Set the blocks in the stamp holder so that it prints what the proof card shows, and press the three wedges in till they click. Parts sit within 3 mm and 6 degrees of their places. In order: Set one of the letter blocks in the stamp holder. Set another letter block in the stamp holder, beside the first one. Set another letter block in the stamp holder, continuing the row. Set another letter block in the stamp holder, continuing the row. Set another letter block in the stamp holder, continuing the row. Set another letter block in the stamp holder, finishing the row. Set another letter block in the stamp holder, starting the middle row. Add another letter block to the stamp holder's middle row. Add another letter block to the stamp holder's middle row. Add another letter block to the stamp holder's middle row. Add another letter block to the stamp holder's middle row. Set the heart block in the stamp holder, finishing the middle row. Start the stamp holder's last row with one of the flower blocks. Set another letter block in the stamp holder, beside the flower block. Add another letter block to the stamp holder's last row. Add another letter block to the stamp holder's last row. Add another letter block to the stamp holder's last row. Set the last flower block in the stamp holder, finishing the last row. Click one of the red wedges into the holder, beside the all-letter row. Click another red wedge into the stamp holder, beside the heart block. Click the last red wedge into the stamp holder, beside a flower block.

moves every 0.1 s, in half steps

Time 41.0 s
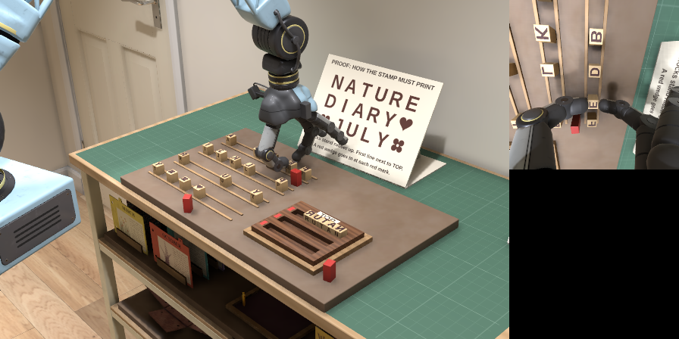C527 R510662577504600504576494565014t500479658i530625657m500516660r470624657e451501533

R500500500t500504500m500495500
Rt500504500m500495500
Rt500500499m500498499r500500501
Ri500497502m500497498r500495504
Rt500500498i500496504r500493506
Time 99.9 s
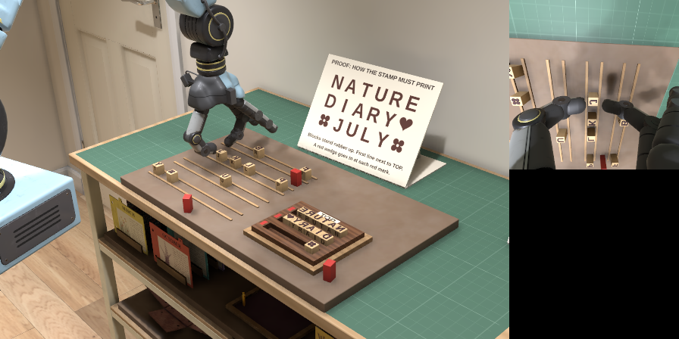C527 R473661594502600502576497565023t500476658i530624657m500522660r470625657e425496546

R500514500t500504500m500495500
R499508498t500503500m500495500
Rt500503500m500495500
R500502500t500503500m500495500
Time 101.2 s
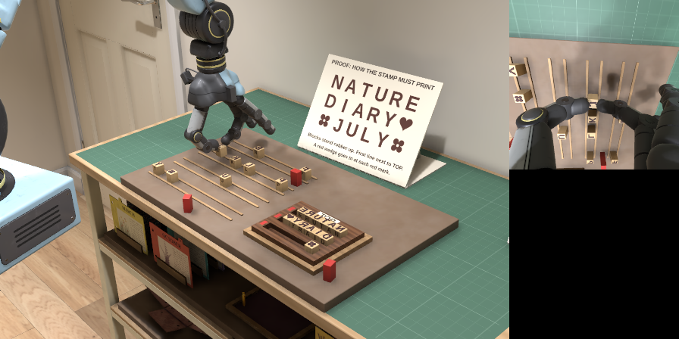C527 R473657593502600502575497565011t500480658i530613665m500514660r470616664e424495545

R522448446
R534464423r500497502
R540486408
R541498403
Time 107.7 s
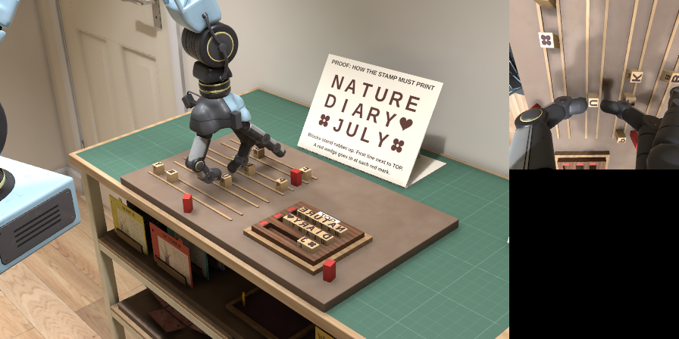C527 R476661565502600502576497565019t500477658i530625657m500520660r470624657e431489533

Rt500503500m500495500e503506505
R500504500t500503500m500495500
Rt500504499m500495500
Rt500504499m500495500
Rt500500499i500498502m500498499r500499501
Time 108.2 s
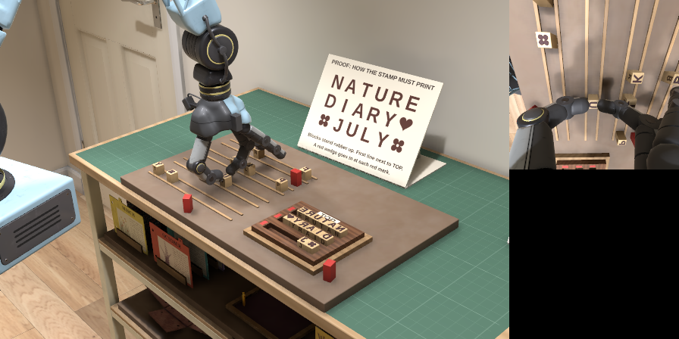C527 R476662565503600502576497565011t500480658i530625657m500515661r470624657e432490534

Rt500500499i500494505r500495505
Ri500493506r500493506
Ri500493506
R500498500t500502500i500493505m500498500
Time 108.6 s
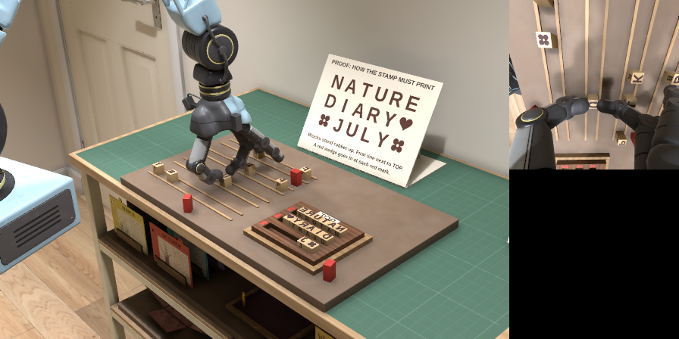C527 R476662565503600502576497565011t500480657i530619662m500514659r470619662e432490534

R499482498r500497502
R503464494r500497502
R517452470i500498501m500497499r500497502
R532454443r500497502
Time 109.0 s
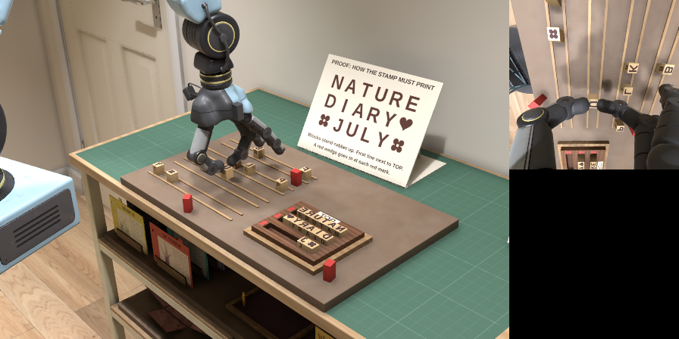C527 R479654561503600502576496565010t500480658i530613666m500514660r470615665e429486529

R544472420t500502499
R548490411
R551500407
R552500406
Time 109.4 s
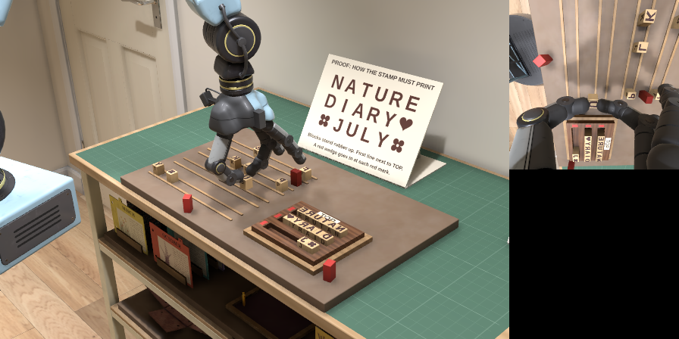C527 R489652542503600502576497565010t500480658i530612666m500514660r470613666e434483517

R550500405
R551500407
R551500407
R551500407
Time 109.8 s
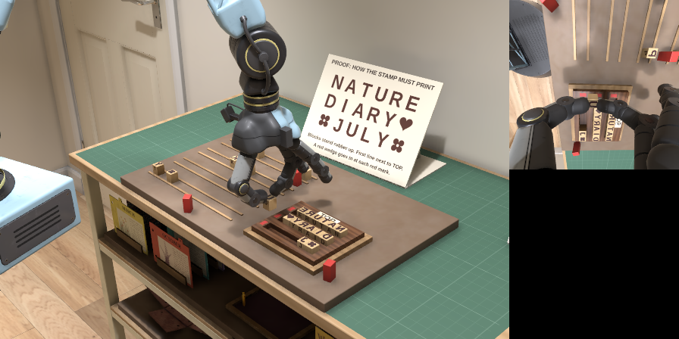C527 R500652522503600503576496565010t500480658i530612666m500514660r470613666e442483506

R549504408e534506462
R546508414
R533516437
R519520461
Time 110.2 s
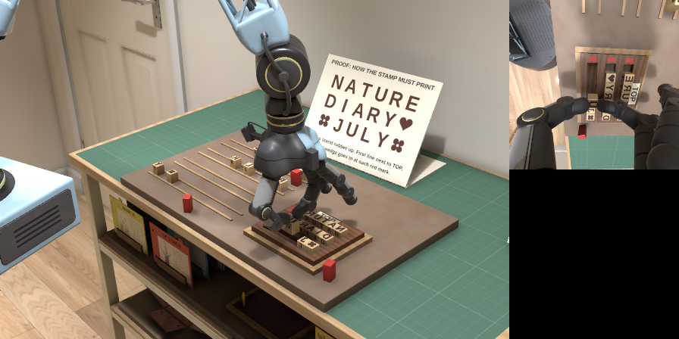C527 R509654506502600503576496565010t500480658i530612666m500514660r470613666e450484498

R509516483
hold
hold
hold
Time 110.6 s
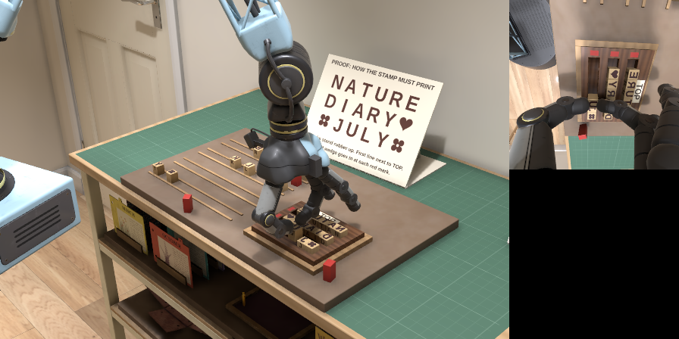C527 R510656505503600502576496565010t500480658i530612666m500514660r470613666e453486498

hold
R502502499
R501506497
R501510497
R500512500
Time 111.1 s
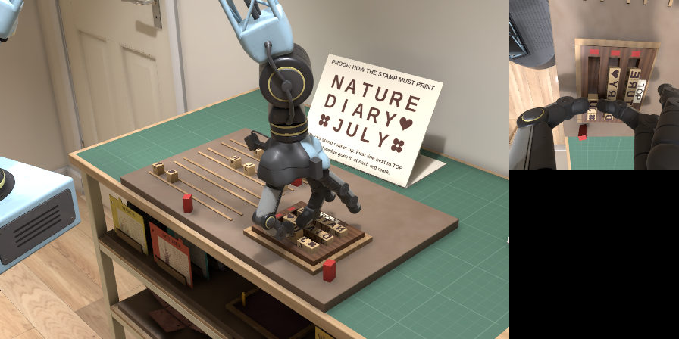C527 R510657505503600502576496565010t500480658i530612666m500514660r470613666e454486498

R500512500
R500510500
R501508497
R502506496
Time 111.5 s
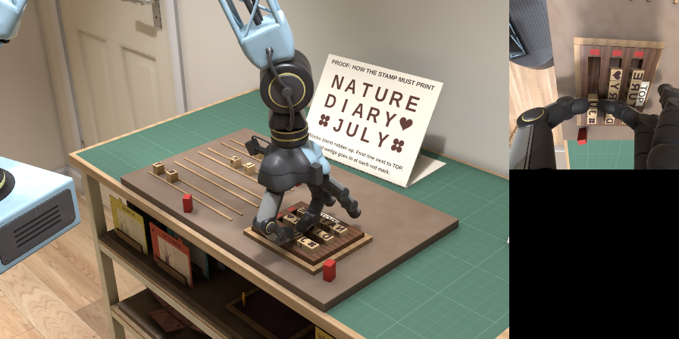C527 R510659505503600502576497565010t500480658i530612666m500514660r470613666e455488498

hold
hold
hold
Rt500501500
R500498500m500499500
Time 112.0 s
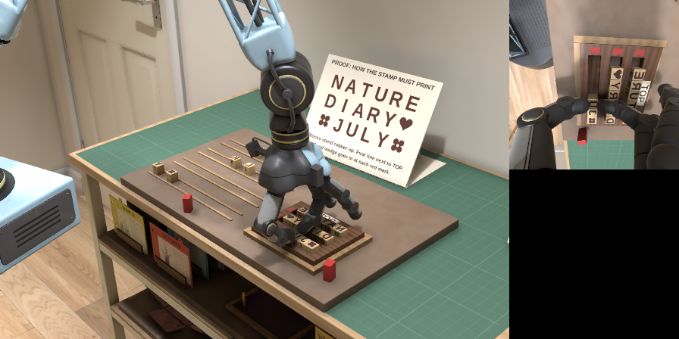C527 R510660505503600502576496565010t500480658i530612666m500514660r470613666e456488498

Rt500499500m500501500
R499494503
R497486511t500498500m500502500
R492476527t500496500i500505497m500505500r500505497
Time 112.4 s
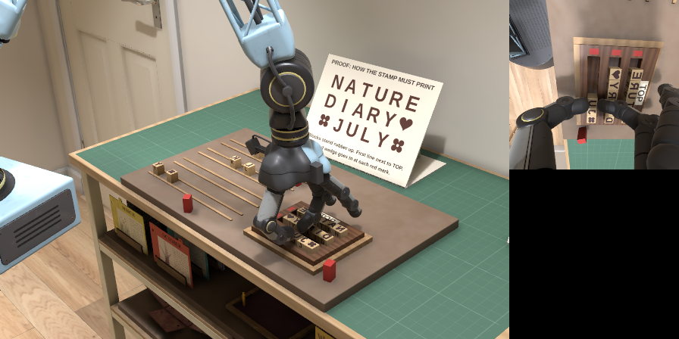C527 R510658505503600502576496565012t500480658i530612666m500515660r470613666e454487498

R483480558t500493500i500509494m500508500r500508494
R473488587i500509493m500509500r500509493
R470496600500498500500i500507494m500506500
R469498603t500499500r500505496
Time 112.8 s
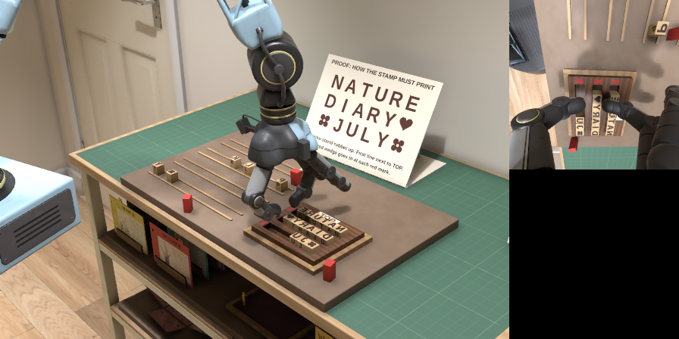C527 R505655522503600502576496565026t500474658i530621660m500523660r470620661e448486507

R469500603r500505496
R470500605r500503497
R470500605i500501499
R469500603r500502498
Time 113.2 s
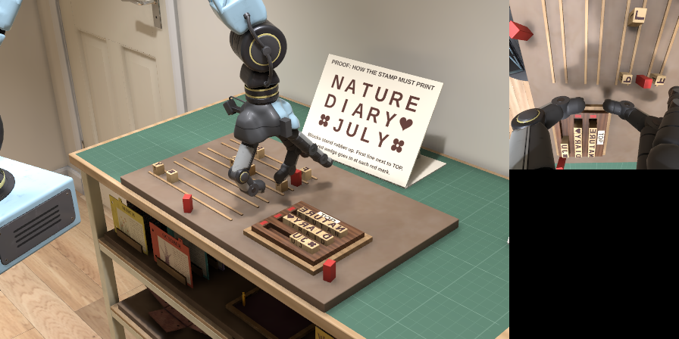C527 R498655544503600502575497566027t500473658i530624658m500524660r470622659e441487519

R469500603
R469500603
R470502602
R471504595
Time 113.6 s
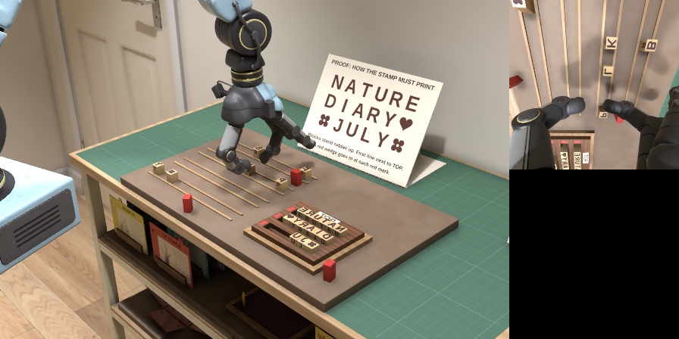C527 R491655566503600502575497566027t500474658i530624657m500524660r470623659e435490531

R479512572
R486518545
R495514519
hold
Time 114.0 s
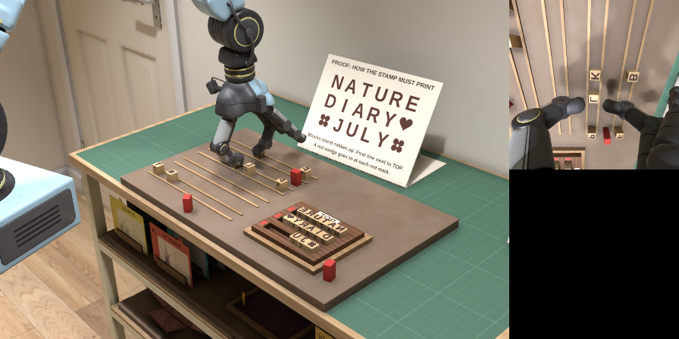C527 R488658577503600502575497566027t500474658i530624657m500524660r470623659e433494538

hold
hold
R500510500t500502500m500498500r500502498
R501518502500502500500t500505500m500495500
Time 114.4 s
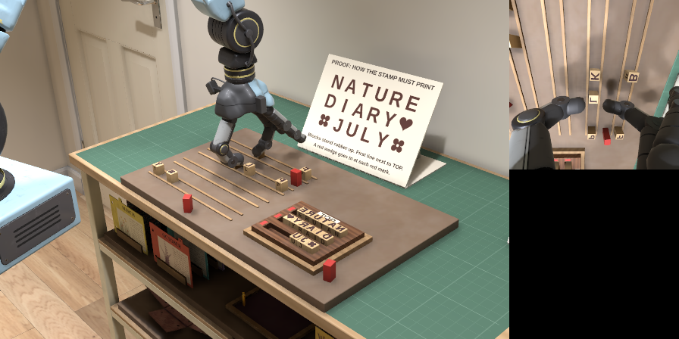C527 R488658577503600502575497566027t500474658i530624657m500524660r470623659e434494538

R501520502
R500514500t500504500m500495500
R500508500t500503500m500495500
Rt500503500m500495500
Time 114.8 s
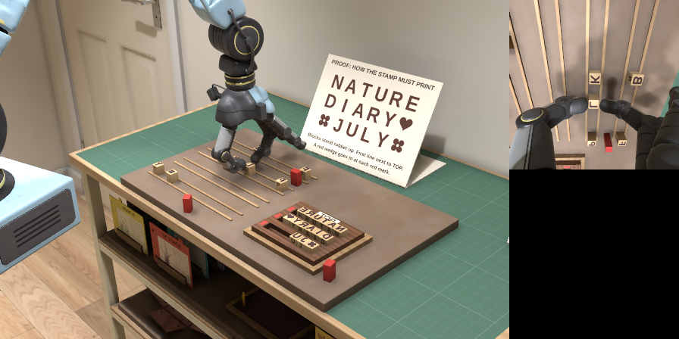C527 R488662577503600502576497565017t500478658i530624657m500518660r470622659e435496539

Rt500503500m500495500
Rt500504499m500495499
R499500498t500500499m500498499r500502498
Rt500500498i500496504m500498498r500499500
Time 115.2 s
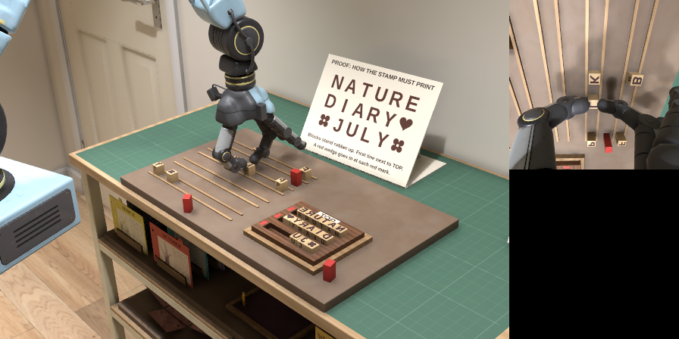C527 R488662577503600502576497565011t500480659i530624657m500515661r470622659e435496539

Ri500494505r500498501
Rt500502499i500493506m500497499r500498501
R500498500i500494505m500498500r500501499
R502480499i500494504r500503498
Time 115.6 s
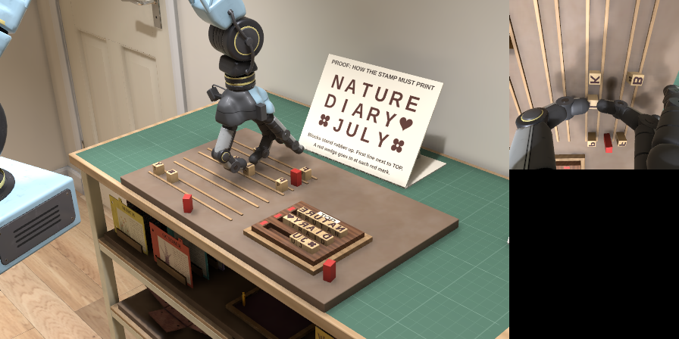C527 R488662577503600502576497565011t500480657i530619662m500514659r470615665e435496539

R502462492
R510452465i500497502m500497499r500503497
R517454433i500499501
R525472410e506470446
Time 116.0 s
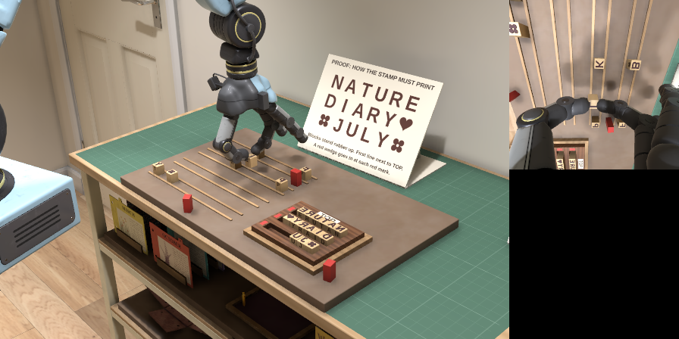C527 R490653569503600502576496565010t500480658i530614666m500514660r470617663e433489531

R526490400r500496503e517480449
R526500396e524486449
R528500395e526486448
R528500395e528488447
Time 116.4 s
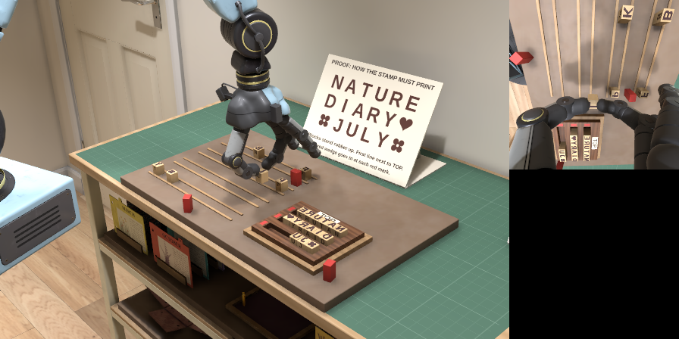C527 R496652547503600503576496565010t500480658i530613666m500514660r470614666e438486520

R528500395e526490448
R527500393
R528500395
R527502397498500501500
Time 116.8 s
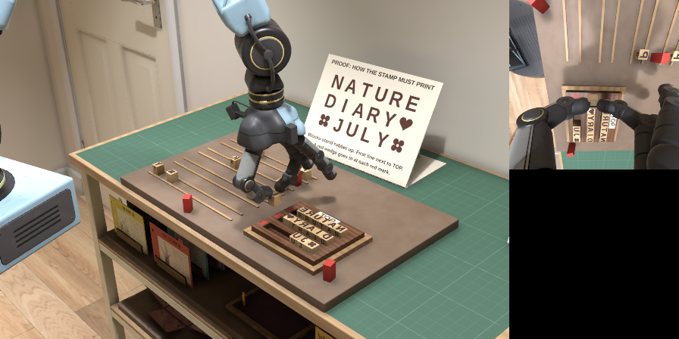C527 R501652528503600503576496565010t500480658i530613666m500514660r470613666e444484508

R525506403
R519514427
R510522457
R505516484
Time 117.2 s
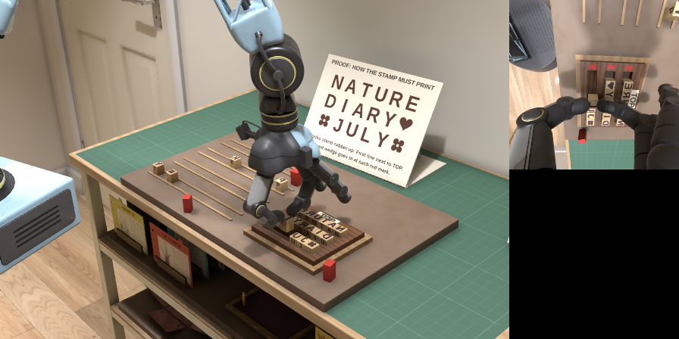C527 R506655509502600503576496565010t500480658i530613666m500514660r470613666e450485500

R502506495
hold
hold
hold
R500504500
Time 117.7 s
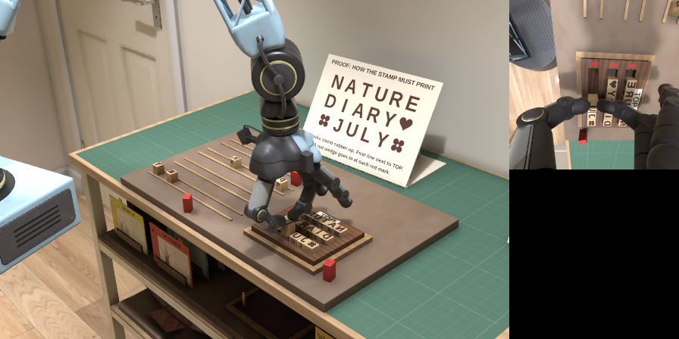C527 R507656509502600502576497565010t500480658i530613666m500514660r470613666e450485500

R501508497502500499500
R501512497
R502512499
R501510502t500501500m500496498
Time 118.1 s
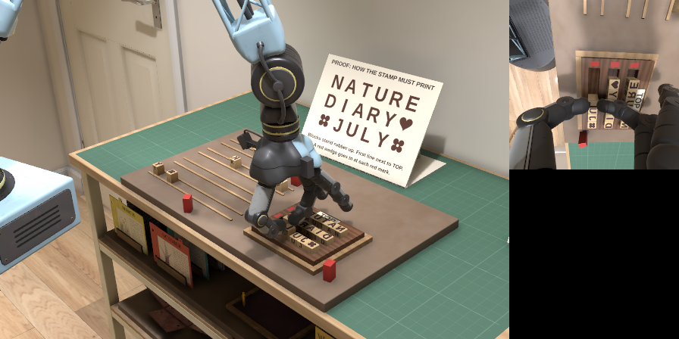C527 R507658508503600503576496565010t500480658i530613666m500514660r470613666e453486499

R500510500
R501510497
R502508496
hold
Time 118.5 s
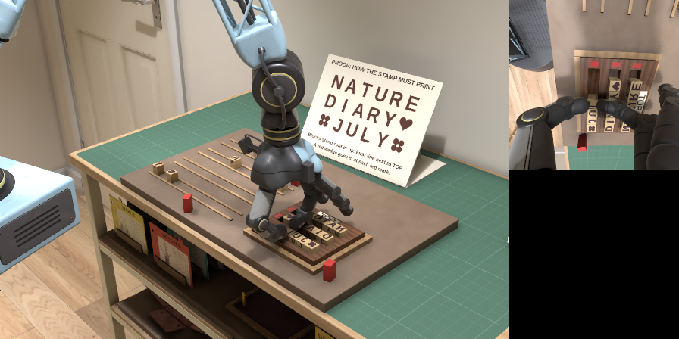C527 R507660508503600503576496565010t500480658i530613666m500514660r470613666e454487499

hold
hold
R500500500t500501500m500499499
R500498500t500500501m500499500
Rt500499500m500501500
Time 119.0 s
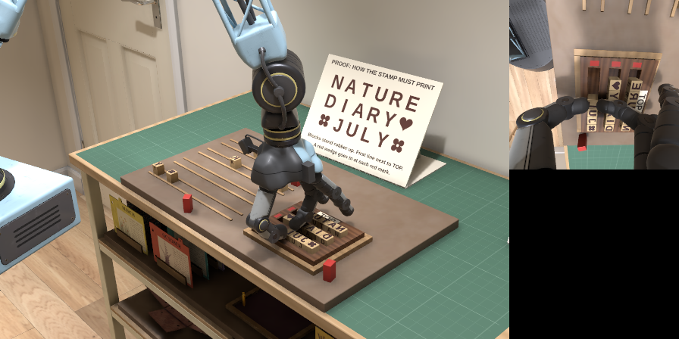C527 R507660508503600503576496565010t500480658i530613666m500514660r470613666e454487499

R498496501
R492486509t500498500m500502500
R481476523t500496499i500505497m500506500r500505496
R459478546t500493499i500508494m500509500r500508494
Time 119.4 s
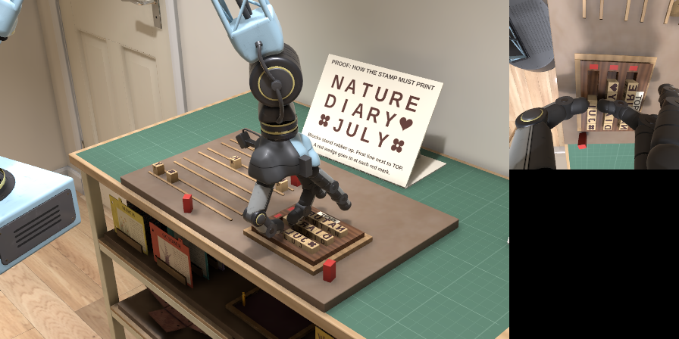C527 R505657510503600503576496565014t500478659i530614666m500516660r470613666e451485500

R440488569i500509493m500509500r500509493
R430496579t500497500i500507494r500507494
R426498581r500504496
R426498581r500503497
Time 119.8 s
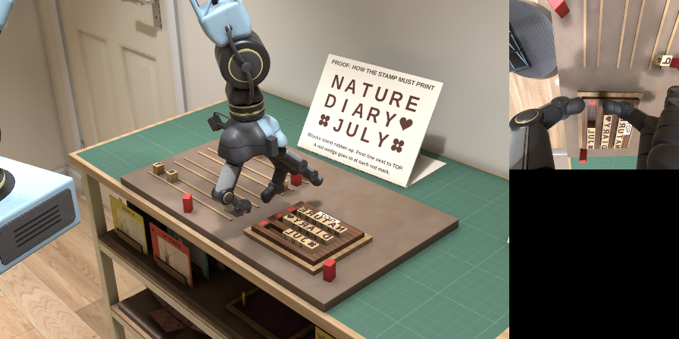C527 R491655526503600503576496565028t500473658i530623658m500524660r470622659e441482509

R427500583
R427500583i500501499
R426500581
R426500581
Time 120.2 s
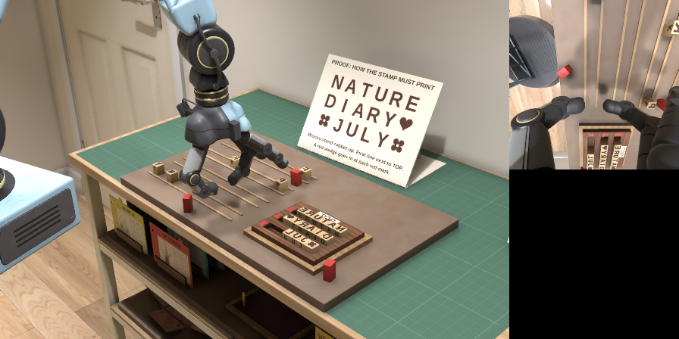C527 R475655543503600502576496565028t500473658i530624657m500524660r470624657e430481519

R429500582
R429500582
R427500583
R427500583
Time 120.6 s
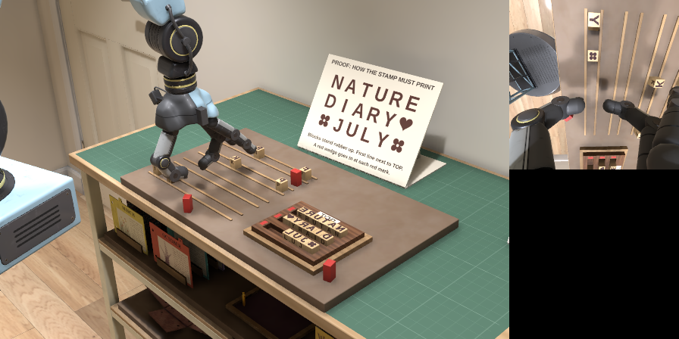C527 R462655558503600502576496565028t500473658i530625657m500524660r470624657e418482528

R426500581e442508540
R428500580e444510539
R432504575e451512535
R451512555e469514531
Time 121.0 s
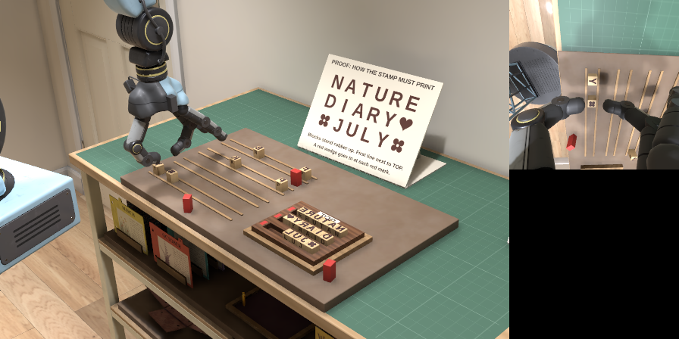C527 R444656577503600502576496565028t500473658i530625657m500524660r470624657e406484536

R470518536
R486512515
R496504505
hold
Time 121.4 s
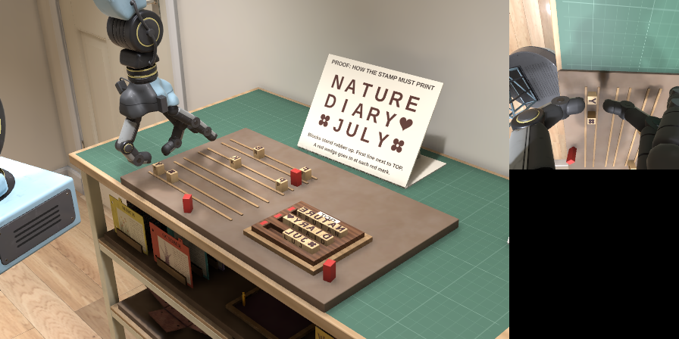C527 R440658582503600502576496565028t500473658i530625657m500524660r470624657e404486540

hold
R501508497t500504500m500497500
R500516496t500505500m500495500
R501520497
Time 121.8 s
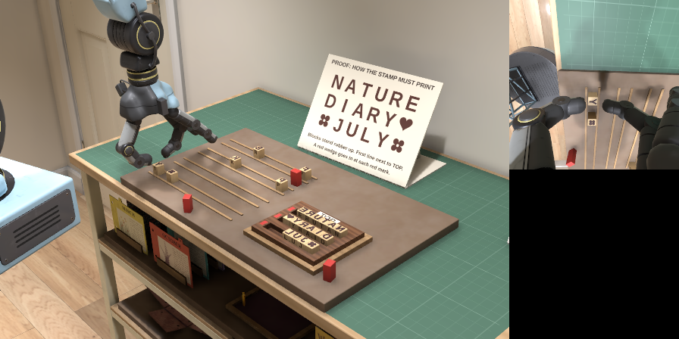C527 R440660581503600502576496565023t500476658i530625657m500522660r470624657e405487541

R502516499t500504500m500495500
R502508499t500503500m500495500
Rt500503500m500495500
R499500498t500503500m500495500
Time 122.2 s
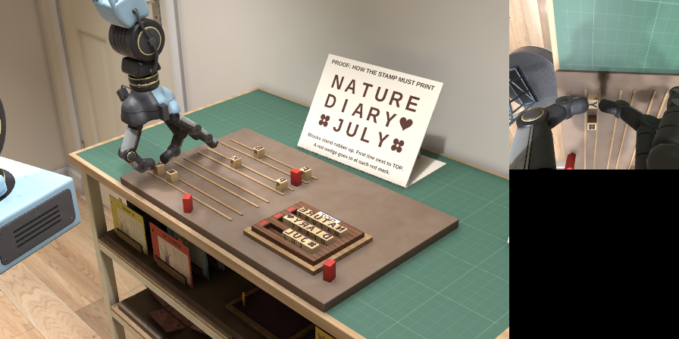C527 R440662581503600502576496565014t500479658i530625657m500517660r470624657e407488542

Rt500504500m500495500
Rt500499500m500499500
Rt500500498i500497502m500497498r500498502
Rt500500498i500494505r500495504
Rt500502499i500493506m500497499r500494505
